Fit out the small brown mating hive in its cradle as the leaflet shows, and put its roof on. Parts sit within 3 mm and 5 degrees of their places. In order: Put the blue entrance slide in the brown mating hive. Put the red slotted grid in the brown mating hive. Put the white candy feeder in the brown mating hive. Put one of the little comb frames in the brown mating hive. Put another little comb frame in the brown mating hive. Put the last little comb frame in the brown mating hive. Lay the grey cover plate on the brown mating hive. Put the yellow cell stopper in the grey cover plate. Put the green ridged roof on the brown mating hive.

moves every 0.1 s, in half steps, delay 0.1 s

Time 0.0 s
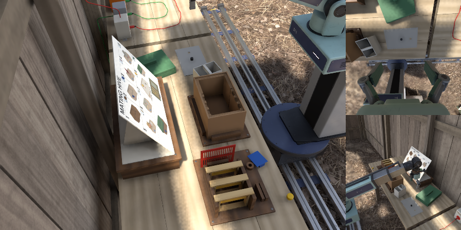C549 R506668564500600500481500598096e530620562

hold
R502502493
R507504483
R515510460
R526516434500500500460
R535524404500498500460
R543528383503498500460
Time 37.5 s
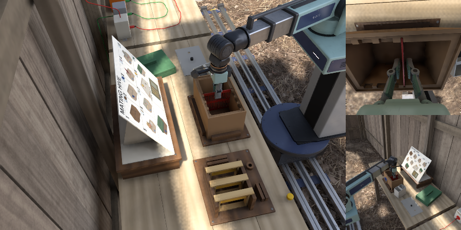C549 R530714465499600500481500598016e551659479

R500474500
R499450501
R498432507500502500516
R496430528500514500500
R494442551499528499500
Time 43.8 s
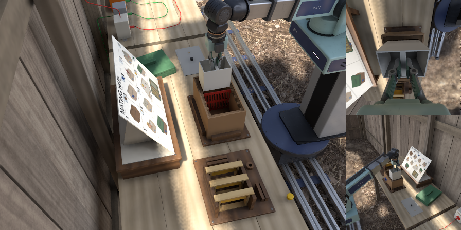C549 R528686476500600501598500520011e549635487

R499508499
R500510500
R500512500
R500510500
R500506500
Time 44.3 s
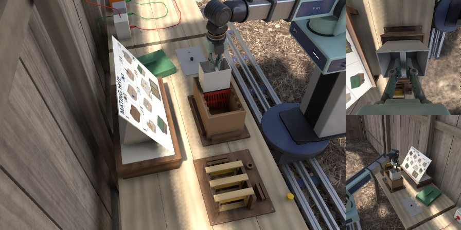C549 R528688476500600501598500520011e549637487

hold
hold
hold
R500510500
R500524500
R500550500
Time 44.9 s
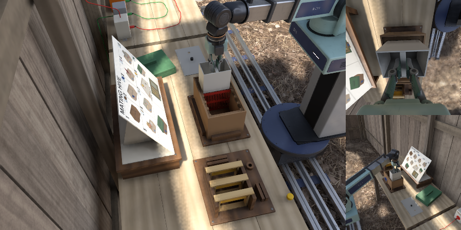C549 R528689476500600501598500520011e549638487

R500570500
R500586500499500501500
R500590500
R501584501
R501570501
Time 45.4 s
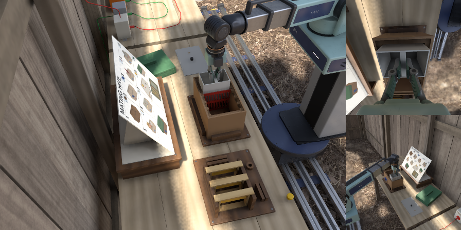C549 R528704476500600501598500520011e549651488

R501550501
R500530500
R500514500
hold
R500500500
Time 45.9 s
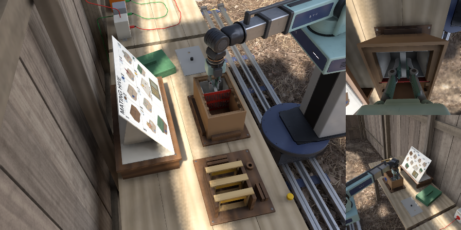C549 R528715476500600501598500520011e550660488

hold
hold
R500500500500500500512
hold
hold
hold
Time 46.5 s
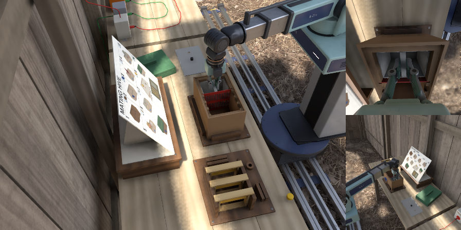C549 R528715476500600501598500520019e549660488

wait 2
R500494500
R500484500
R500462500
R500436500
R499424484500498500500
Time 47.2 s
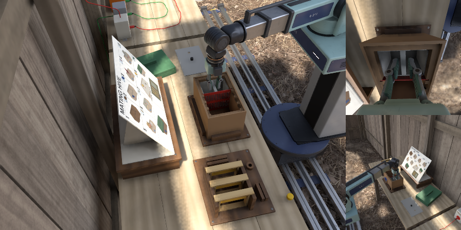C549 R528712476500600501598500520024e550658488

R500428457500492500500
R501446424500482500512
R500466395500468500500
R501484381500454500500
R500494380500442500500
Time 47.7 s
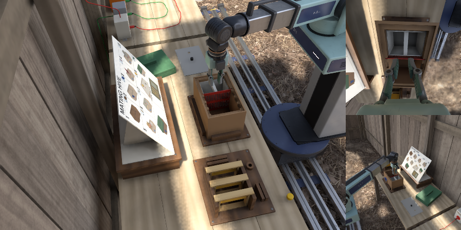C549 R528699465499600500596501529030e549646478

R502498383500436500500
R502500385500434500500
R501500387499434499500
R501500387499434499500
R501500387499434499500
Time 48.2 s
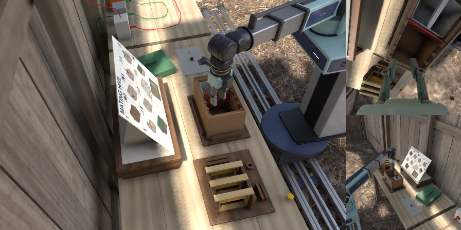C549 R528698439499600501572500569036e547645455

R502500385500434500500
R501502387500432500500
R501500387500432500500
R501500387500434500500
R501500387500436500500
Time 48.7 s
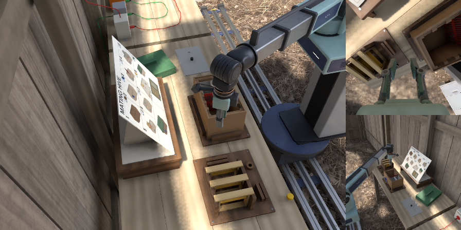C549 R528698414499600500529500596036e546645431

R501504381499440499500
R501512375499448499500
R501528387499460499500
R502548412500476500500
R500556446500488500500
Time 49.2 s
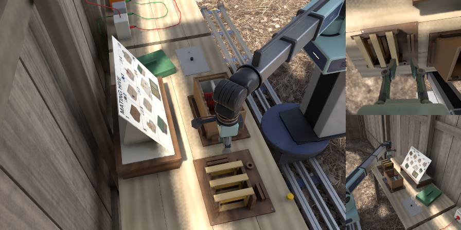C549 R529700388500600500486500599036e544646407

R500550476
R500534492499498501500
hold
hold
hold
